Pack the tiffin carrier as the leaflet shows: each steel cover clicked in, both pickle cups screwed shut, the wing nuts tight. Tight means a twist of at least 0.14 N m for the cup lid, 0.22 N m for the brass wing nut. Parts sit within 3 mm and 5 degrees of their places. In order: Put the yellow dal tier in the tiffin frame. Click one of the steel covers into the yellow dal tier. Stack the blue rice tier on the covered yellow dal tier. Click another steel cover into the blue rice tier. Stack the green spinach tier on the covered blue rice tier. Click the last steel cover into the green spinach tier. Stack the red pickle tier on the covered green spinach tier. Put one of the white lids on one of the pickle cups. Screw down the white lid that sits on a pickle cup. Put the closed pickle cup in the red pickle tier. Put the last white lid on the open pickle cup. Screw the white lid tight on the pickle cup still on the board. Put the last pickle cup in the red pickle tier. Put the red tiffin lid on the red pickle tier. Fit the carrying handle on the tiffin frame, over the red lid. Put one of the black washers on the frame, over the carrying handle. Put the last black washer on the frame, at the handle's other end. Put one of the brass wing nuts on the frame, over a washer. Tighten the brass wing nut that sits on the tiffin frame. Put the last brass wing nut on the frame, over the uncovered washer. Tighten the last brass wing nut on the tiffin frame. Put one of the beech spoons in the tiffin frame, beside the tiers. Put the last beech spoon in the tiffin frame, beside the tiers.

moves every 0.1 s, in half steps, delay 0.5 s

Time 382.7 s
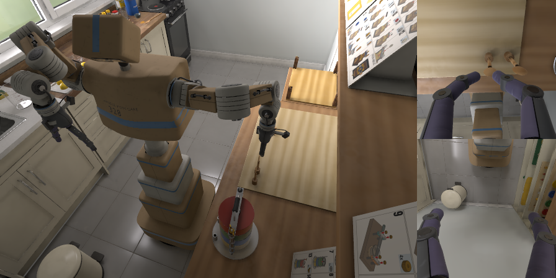C548 R374642382500600500595500469126t500426646i500574647e350577439 L542698411500600499467499405018t500517646i500483647e507602381

B433493500
B436494501
B442495501
B450495500
B459496500
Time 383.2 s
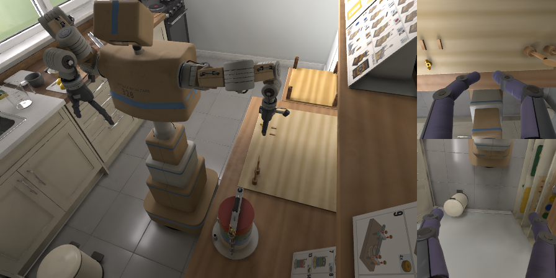C548 R381642413500600500595500469126t500426646i500574647e357578469 L549698442500600499468499405018t500517646i500483647e514602411

B470497500
L497496497 B480498500
hold
hold
hold
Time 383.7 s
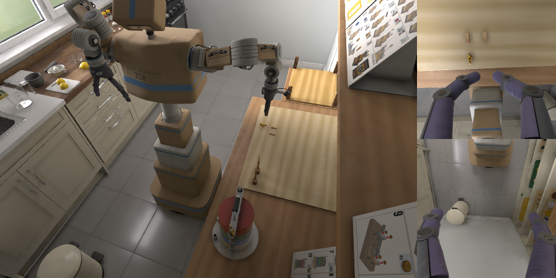C548 R389642445500600500595500469126t500426646i500574647e365578500 L556698474500600499468499405018t500517646i500483647e520602443

hold
hold
hold
hold
hold
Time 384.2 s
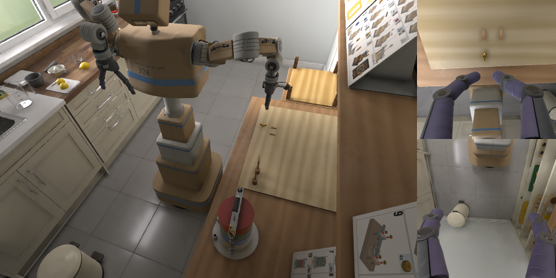C548 R391642454500600500595500469126t500426646i500574647e367578509 L558698483500600499468499405018t500517646i500483647e522602452

hold
hold
hold
L498524506
L498556509501500498500
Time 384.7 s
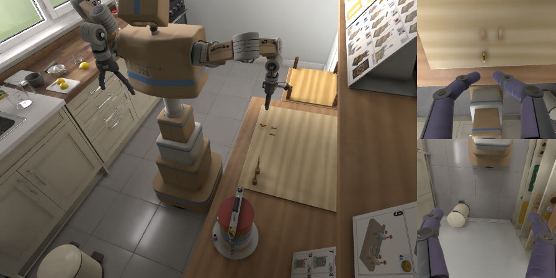C548 R390642454500600500595500469126t500426646i500574647e366578509 L558698483500600499468499405018t500517646i500483647e523602452

L500582510
L498594512
L498584512500498500500
L498558509
L498528506
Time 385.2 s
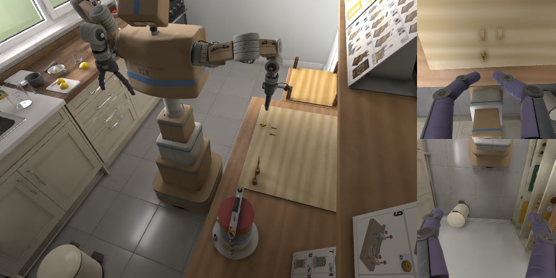C548 R390642453500600500595500469126t500426646i500574647e366578509 L558700482500600499468499405018t500517646i500483647e524603451

hold
hold
L497496503
L499500502
L506512499
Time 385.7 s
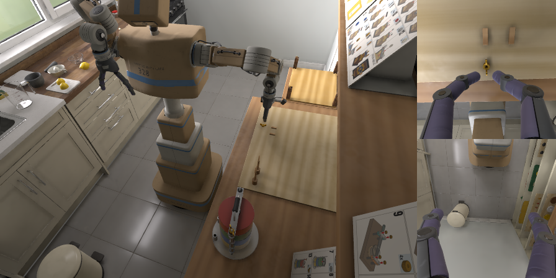C548 R391642453500600500595500469126t500426646i500574647e366578509 L558722484500600500468500405018t500517646i500483647e533616452

L511524499
L508534499
L503536500
L500528503
L499518502
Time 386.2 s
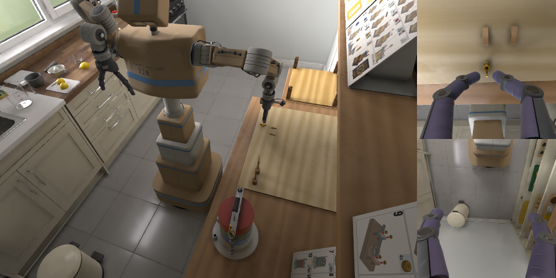C548 R390642453500600500595500469126t500426646i500574647e366578509 L558723484500600500468500405018t500517646i500483647e534617452

L497506503
hold
hold
Lt500494500i500506500
hold
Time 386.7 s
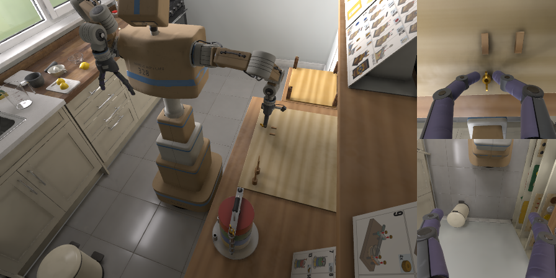C548 R391642453500600500595500469126t500426646i500574647e366578509 L560732484500600500468500405018t500517646i500483647e538622454

Lt500494500i500506500
Lt500494500i500506500
Lt500494500i500506500
Lt500494500i500506500
Lt500497498i500506497
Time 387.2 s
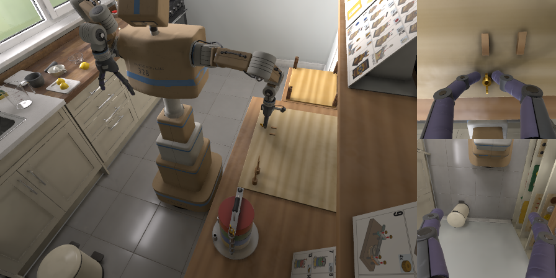C548 R390642453500600500595500469126t500426646i500574647e366578509 L560733484500600500468500405013t500515646i500485647e538623454

Lt500491495i500515492
Lt500486492i500523487
Lt500484491i500523487
Li500523487
L499494502
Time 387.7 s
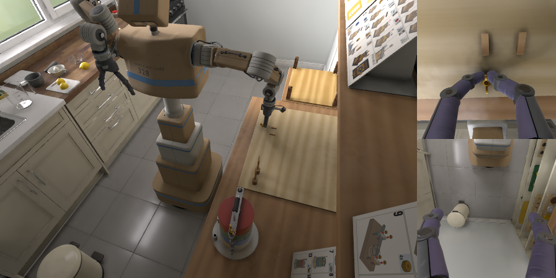C548 R390642453500600500595500469126t500426646i500574647e366578509 L560733484500600500468500405000t500508647i500491648e538623454

L494474495500496500500
L487452487500490500500
L477432468500484500500
L467422452500480500500
L462420446500478500500e418432477
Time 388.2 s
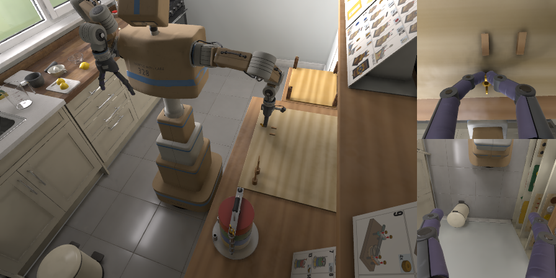C548 R390642453500600500595500469126t500426646i500574647e366578509 L560733484500600500468500405000t500507645i500492646e538623454

L462418443499478502500
L462416443499480502500
L463420444500480500500
L463420444502478501500
L462418443500478503500
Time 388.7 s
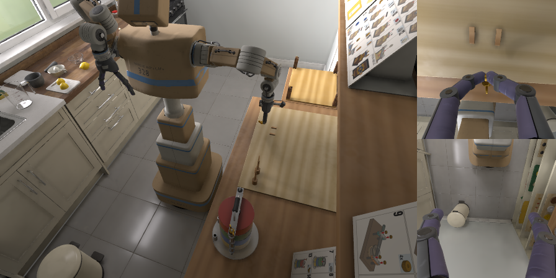C548 R390642453500600500595500469126t500426646i500574647e366578509 L554718475501600500481500402000t500507645i500492646e527613448

L460418444499480502500
L462418443499480502500
L462418443500478500500
L462418443500478500500e450462539
L462418446499480502500
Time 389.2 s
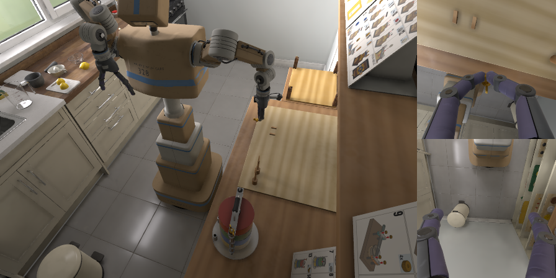C548 R390642453500600500595500469126t500426646i500574647e367578509 L544697459501600500500500400000t500506645i500492646e502597447

L465424448499480502500
L472436459499482502500
L478456469500488503500
L489474485
hold
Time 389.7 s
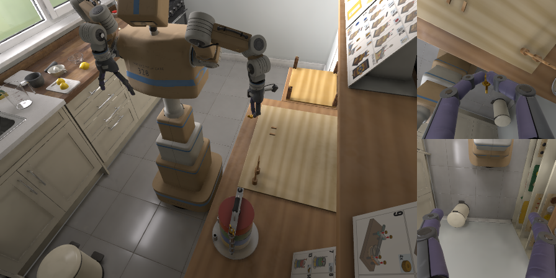C548 R390642453500600500595500469126t500426646i500574647e367578509 L534676443501600500520500402000t500506645i500492646e483586455

hold
hold
hold
hold
B503500500
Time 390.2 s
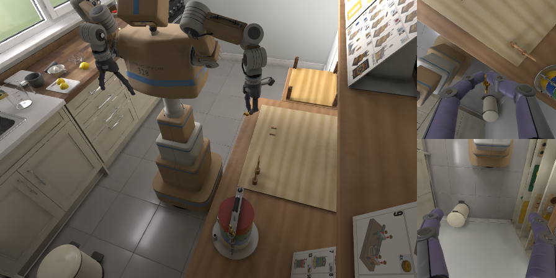C548 R390642453500600500595500469126t500426646i500574647e367578509 L529664435500600500530500405000t500506645i500492646e479580462

B508501500
B513502500
B518502500
B524503500
B530503500
B534504500
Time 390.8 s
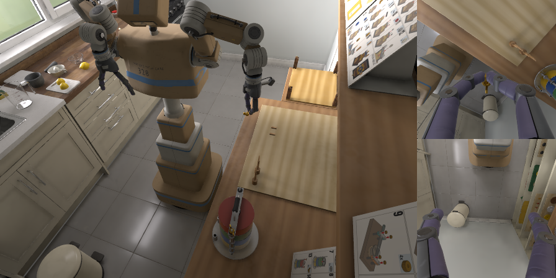C548 R390642453500600500595500469126t500426646i500574647e366578509 L529664435500600500530500405000t500506645i500492646e480580461

B537504500
B540504499
B543505499
B545505500
B547505500
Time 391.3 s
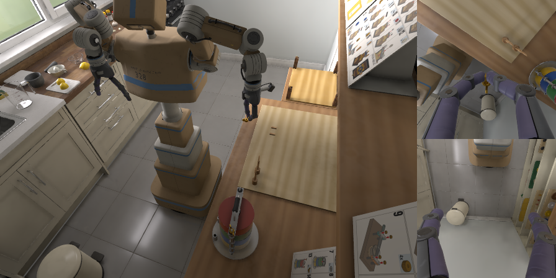C548 R388642442500600500595500469126t500426646i500574647e365578498 L527664424500600500530500405000t500506645i500492646e478580451

B547506500
B548506500
B546505500
B544505500
B544505499
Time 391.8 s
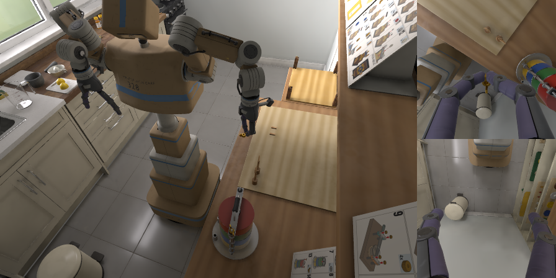C548 R384642421500600500595500469126t500426646i500574647e360578476 L522664402500600500530500405000t500506645i500492646e473580429

B540504499
B536504500
B532504500
B528503500
B523503500
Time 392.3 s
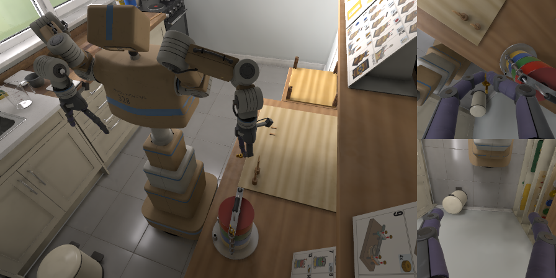C548 R379642396500600500595500469126t500426646i500574647e355578452 L517664378500600500530500405000t500506645i500492646e468580405

B519502500
B512501500
B506501500
hold
hold
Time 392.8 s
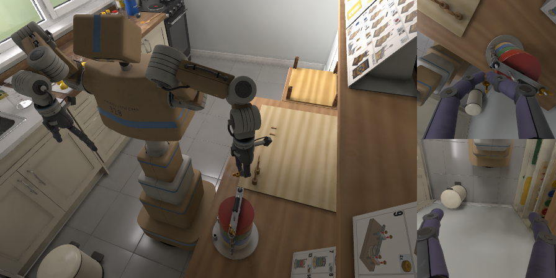C548 R375642378500600500595500469126t500426646i500574647e351578434 L513664359500600500530500405000t500506645i500492646e464580387

Lt500486493i500524486
hold
hold
hold
hold
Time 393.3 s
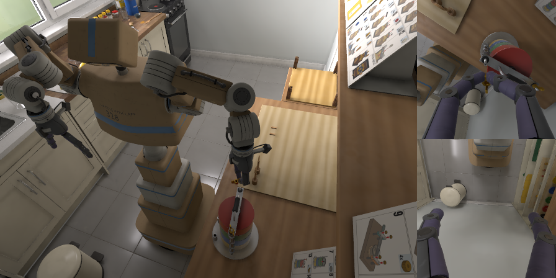C548 R373642372500600500595500469126t500426646i500574647e350577429 L512664354500600500530500405000t500506645i500492646e463580381

hold
L505512507
L511526509
L514534509
L514534509498500499500
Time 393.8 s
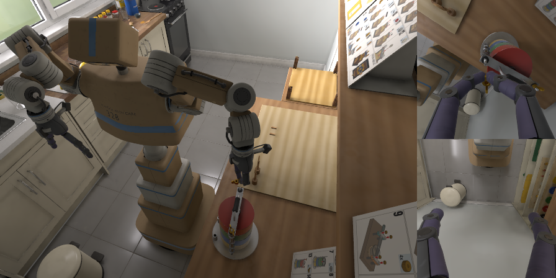C548 R373642372500600500595500469126t500426646i500574647e350578428 L512664353500600500530500405000t500507645i500492646e463580381

L508528509
L504518508
L501508506
hold
hold
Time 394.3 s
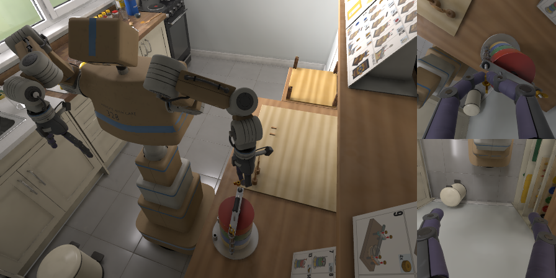C548 R373642372500600500595500469126t500426646i500574647e350578428 L514669354499600500530500405000t500507645i500492646e464582378

hold
hold
L497496503
L496496502
hold
hold
